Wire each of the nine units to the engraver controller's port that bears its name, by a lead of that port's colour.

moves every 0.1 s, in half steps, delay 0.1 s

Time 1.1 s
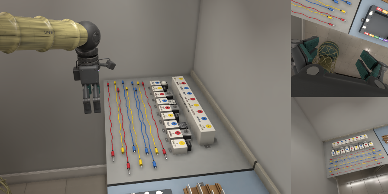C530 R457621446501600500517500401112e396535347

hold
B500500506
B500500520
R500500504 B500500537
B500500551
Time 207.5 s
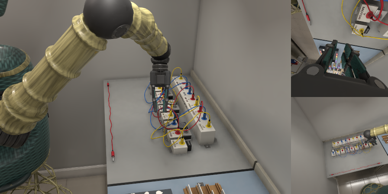C530 R511650482503584446600499503024e478537417

R384540486453488499500e482478623
R388548488455488498500e486490636
R391556490455490498500e492506651
R397566491455494498500e499530662
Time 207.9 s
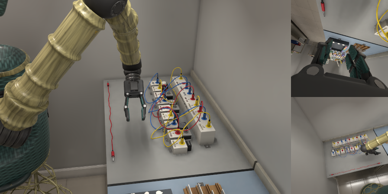C530 R484662478511558419599499513050e475534446

R406576491461496496500e505550660
R421584490470498497500e514566643
R441588490480500498500e523574616
R464578494491502500500e523566579
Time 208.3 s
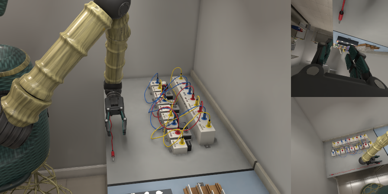C530 R470678477514541410599499515050e477547477

R483556497497502501500e517546544
R494530499e511526517
Re505510503
hold
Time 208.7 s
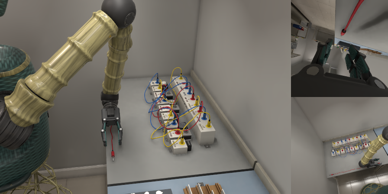C530 R467686476513539409599500514050e479554483

hold
R497510496500500500470
R498522492
R498532492
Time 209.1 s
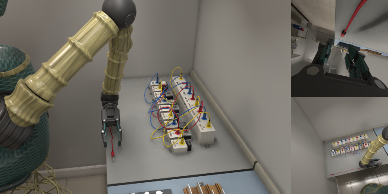C530 R467689475513539409599500514020e480556484

R498536495500498500500e515530518
R499530497
R500520500
R500512500
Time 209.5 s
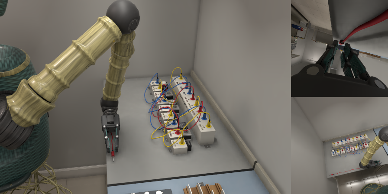C530 R467694475514539409599500515020e482561488

R498508499500500500480
R498506499
hold
hold
